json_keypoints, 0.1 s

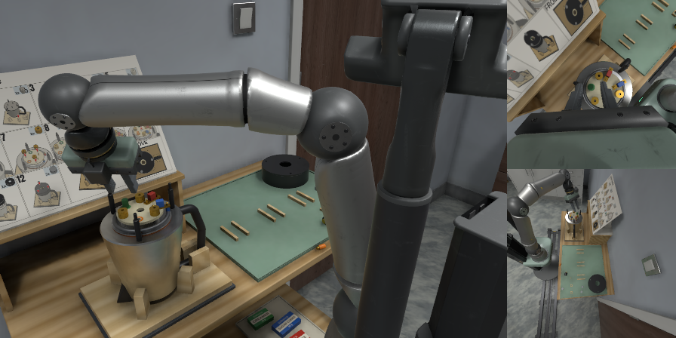R 409 278 266, 36 -34 -87, -67 -74 1, 33. Base. Camera -242 484 620, 70 -56 -45, -62 -78 0
{"arm": {"points": [365.3, 318.5, 369.7, 426.5, 297.3, 265.3, 391.1, 258.3, 265.7]}, "base": [0.0, 0.0, 0.000]}

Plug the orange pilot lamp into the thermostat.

{"arm": {"points": [393.4, 271.2, 379.6, 449.2, 259.9, 270.7, 416.9, 218.2, 271.3]}, "base": [0.0, -0.1, 0.000]}
